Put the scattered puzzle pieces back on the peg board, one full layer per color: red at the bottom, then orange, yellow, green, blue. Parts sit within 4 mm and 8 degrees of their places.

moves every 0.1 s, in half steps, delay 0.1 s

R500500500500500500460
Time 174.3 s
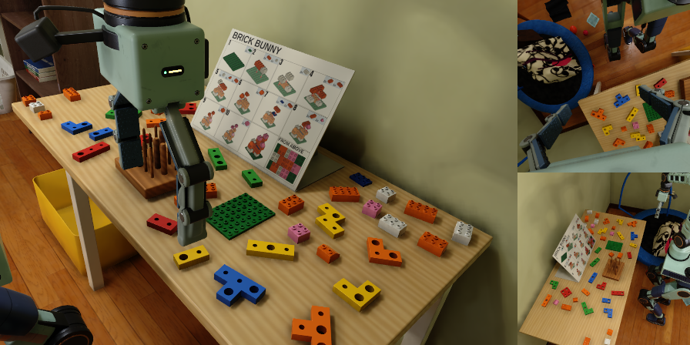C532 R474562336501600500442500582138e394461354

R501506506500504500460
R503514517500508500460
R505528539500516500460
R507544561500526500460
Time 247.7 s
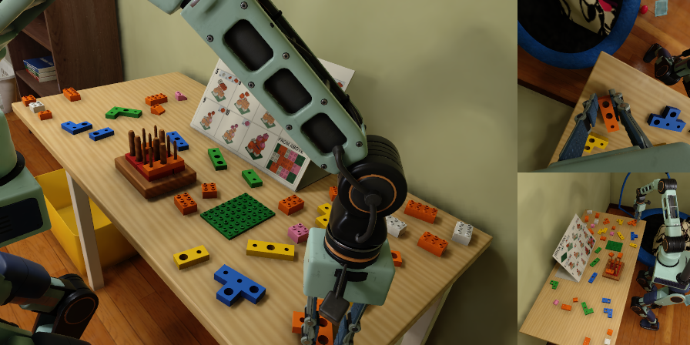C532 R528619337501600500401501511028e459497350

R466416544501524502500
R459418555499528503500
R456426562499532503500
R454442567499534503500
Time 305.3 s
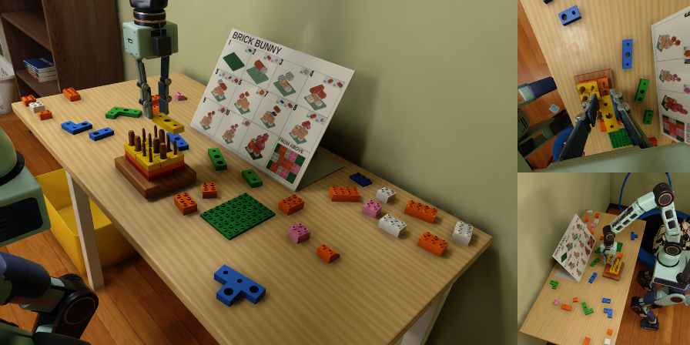C532 R444594467501600499574500567028e418468405

R492510510
R498506504
hold
hold
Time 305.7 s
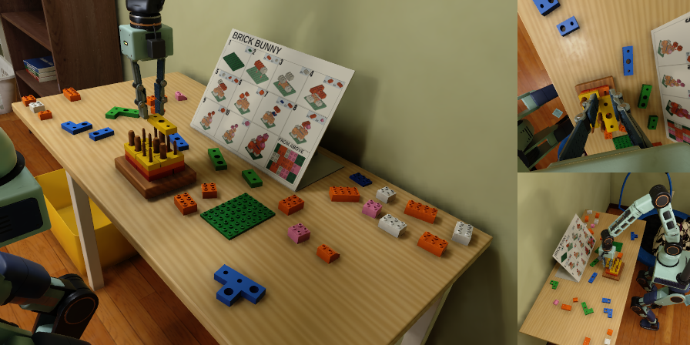C532 R441596470500600500577500564028e419469408

hold
R500502500
R498504501
R498504501
R498504501
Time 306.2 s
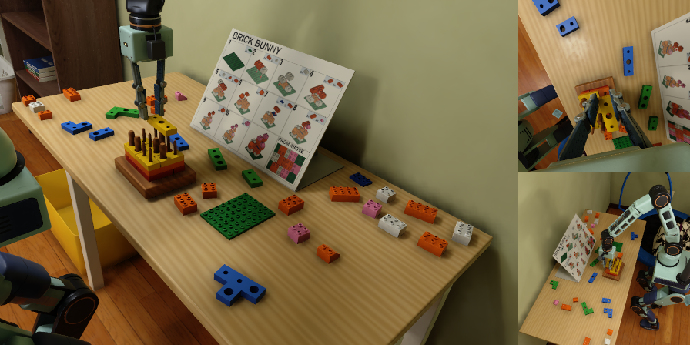C532 R441597470500600500577500564028e419470408

R498508501
R498512501
R500514500
R500516500
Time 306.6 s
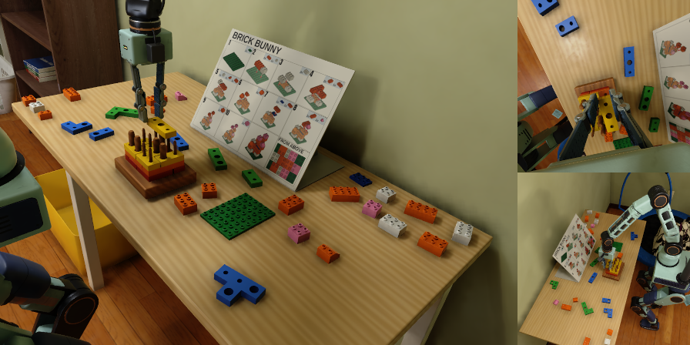C532 R440599471500600500577500564028e420470409

R500524500
R500530500
R500532500
R500528500
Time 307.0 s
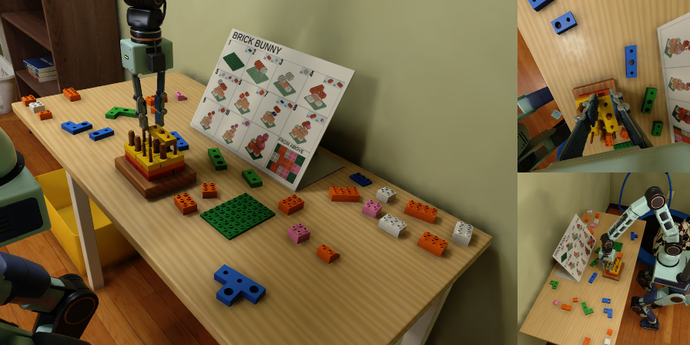C532 R441605470500600500577500564028e422472412

R500522500
R500514500
hold
hold
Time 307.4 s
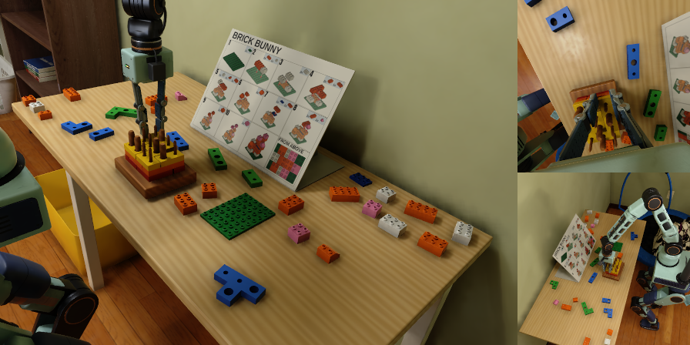C532 R441609470500600500577500564028e423474415

hold
R500500500500500500510
R500500500500500500509
hold
hold
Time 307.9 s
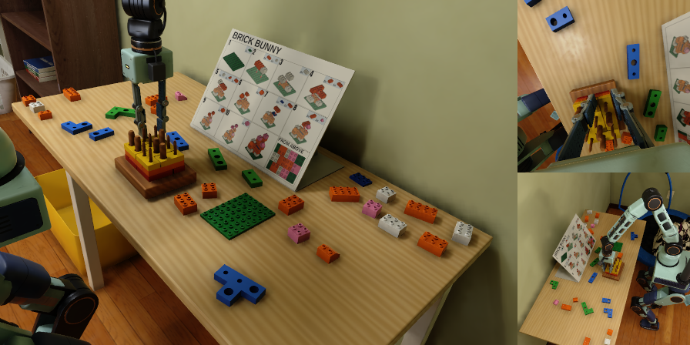C532 R441609470500600500576500564036e423474415

R500492500
R500478500
R500460500
R502446499
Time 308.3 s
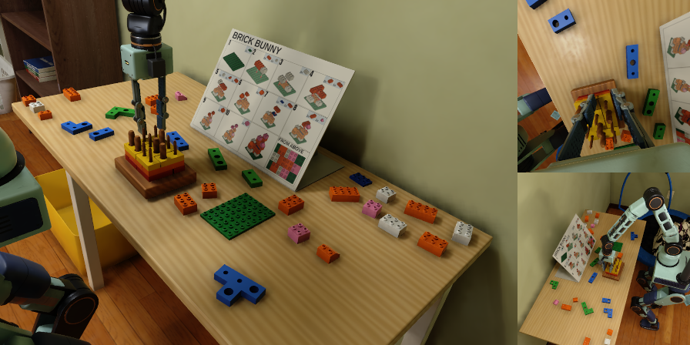C532 R441607470500600500577500564037e422473413

R509448499500502500500
R521464497500504500500
R543482493500510500506
R568494489500516500500
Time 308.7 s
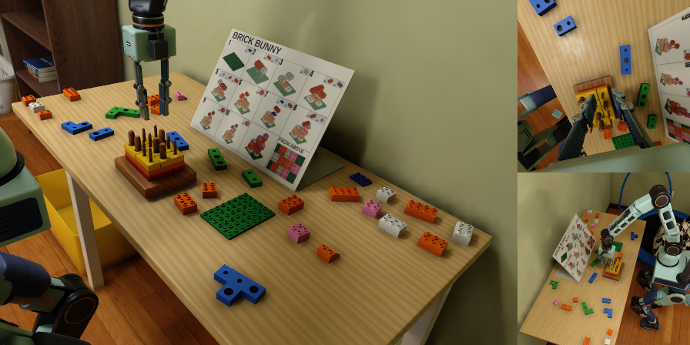C532 R444596470500600500578500563037e419469408

R587502485500522500500
R596506482500524500500e545518501
R597518483500524500500
R595536483500524500500
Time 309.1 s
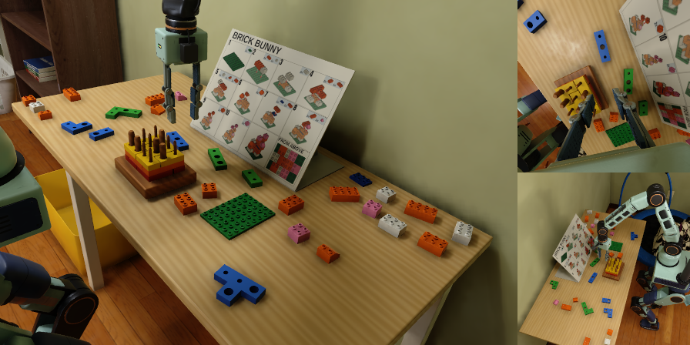C532 R463596466500600500587500549043e425472408

R585554486500522500500
R576564487499518498500
R557562489501514497500
R534546494501508497500
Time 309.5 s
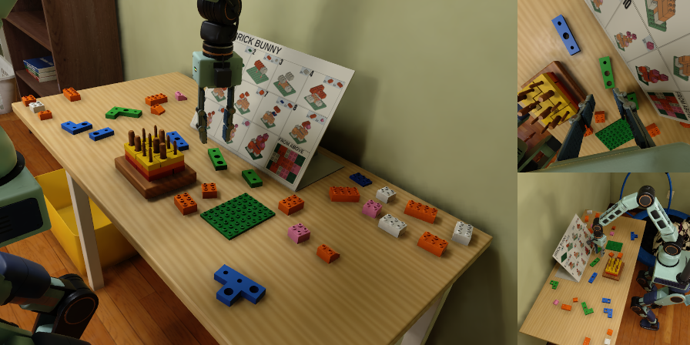C532 R480608463499600500593501535043e438480412

R517526497501504497500
R507512500
R501506502
R498502501500500500500
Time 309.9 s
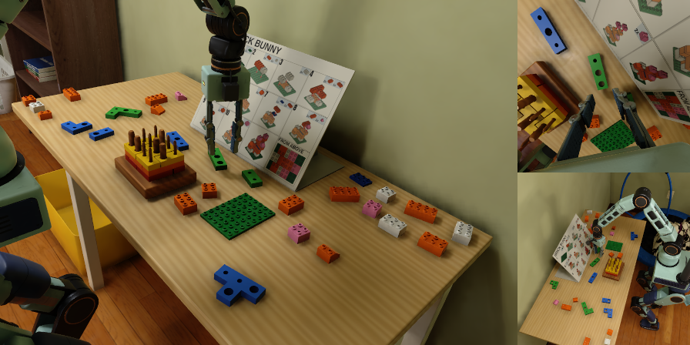C532 R484613463500600500595500533043e442484414

hold
hold
R499504498
R499512498
R499526498
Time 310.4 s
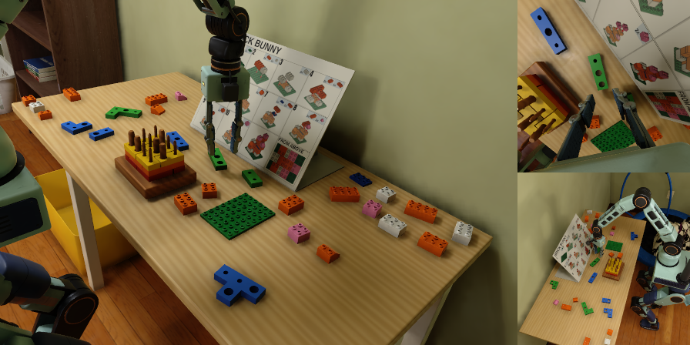C532 R484614463500600500595500533043e442484414

R498536501
R498542501
R500540500500500500494
R500528500
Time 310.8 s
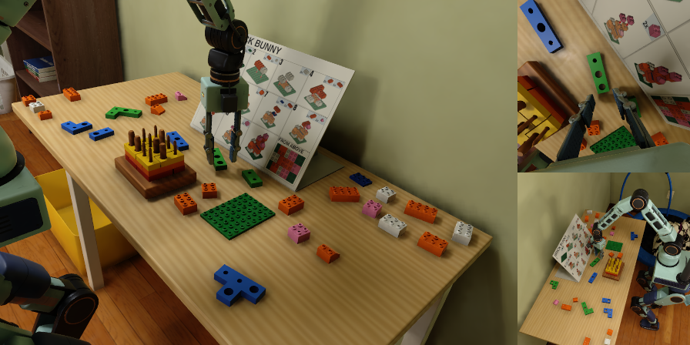C532 R483621463500600500595500533043e445488417

R500514500
R500504500
hold
hold
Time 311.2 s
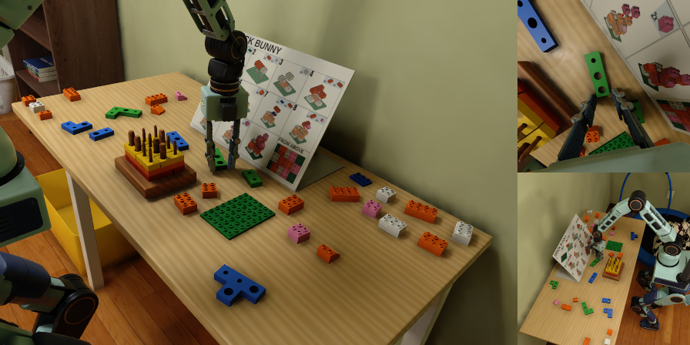C532 R484625463500600500595500533037e446490419

R500500500500500500483
hold
hold
hold
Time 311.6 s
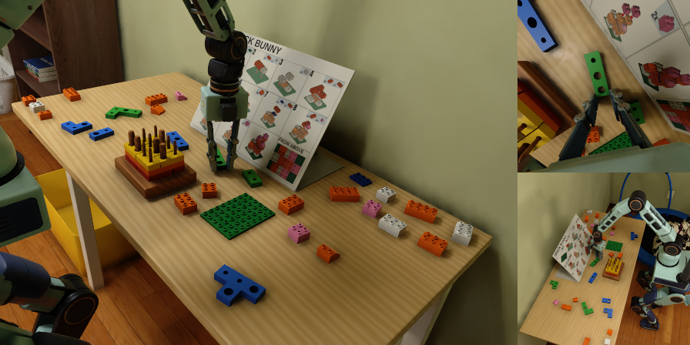C532 R484625463500600500595500533028e446490419

hold
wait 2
R500500500500500500490
hold
hold
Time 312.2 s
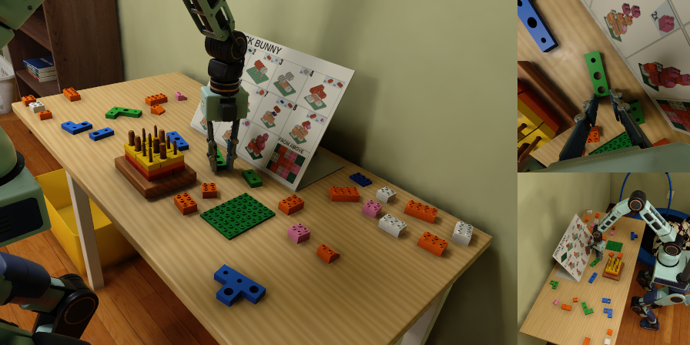C532 R484625463500600500595500533028e446490419

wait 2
R500482500e499492487
R497460499500496500500
R493428500500486500500
R487402501501474502500
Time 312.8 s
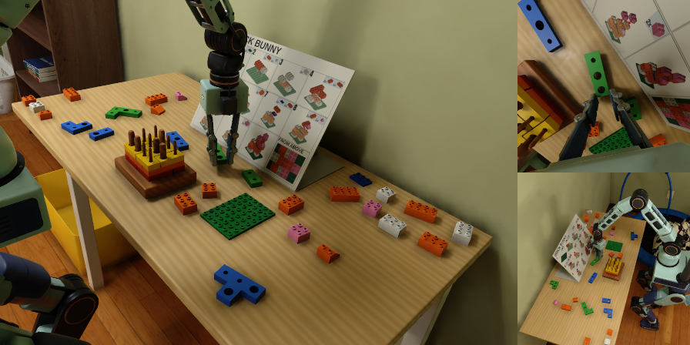C532 R483619463500600500594500535028e445488416

R483390499500462500500
R477396497500456500500
R474422499498454501500
R474450499499452503500
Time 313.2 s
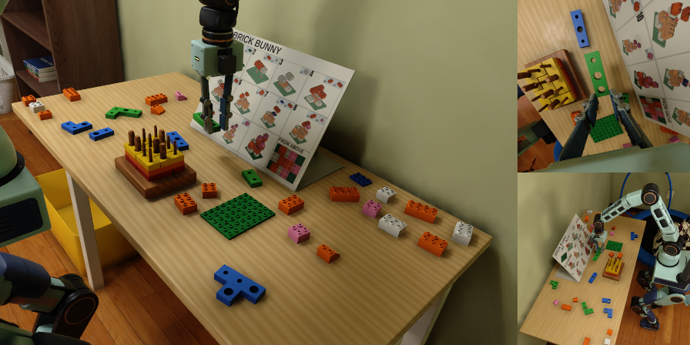C532 R479597462501600501580499560028e436477407

R477478500499452503500
R477494500501452502500
R474502499500454500500
R474500499500454500500e499494487
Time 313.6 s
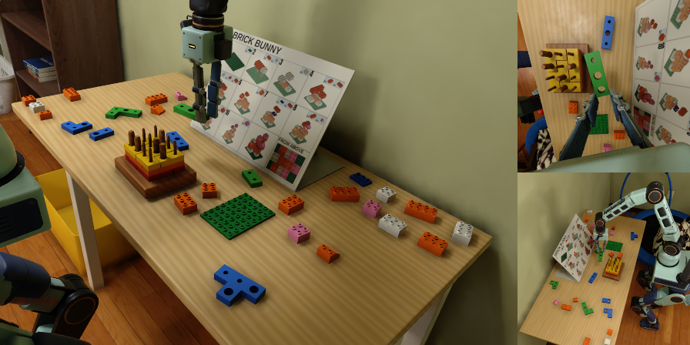C532 R473593462500600500554500584028e432473403

R474498499500454500500
R476500498501452502500
R474500499501452502500
R474500499500454500500
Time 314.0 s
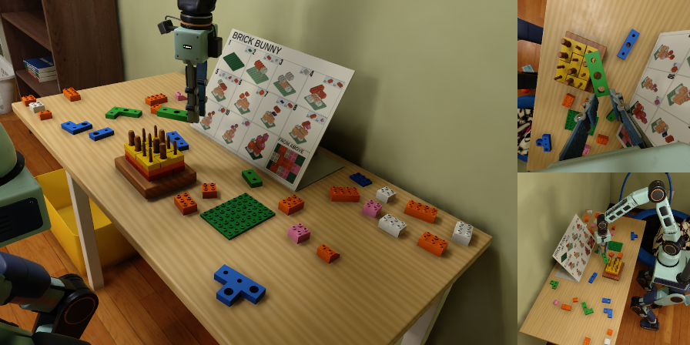C532 R468592462500600500521500598028e431472401

R474500499500454500500
R476500498500452500500
R476500498501452502500
R474500499501454502500
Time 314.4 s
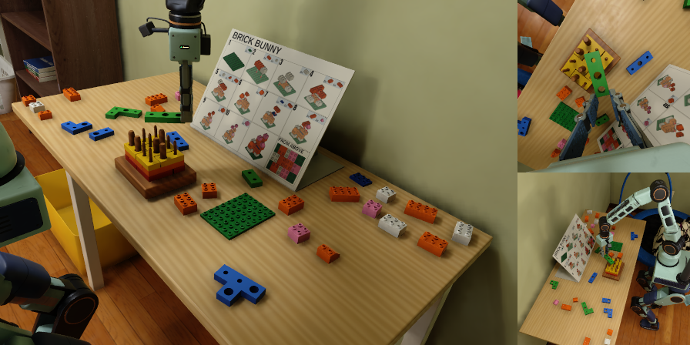C532 R462592462500600500485500599028e430471399

R476500498500454500500
R474500499500454500500
R475500501500454500500
R477498500500454500500e503498489
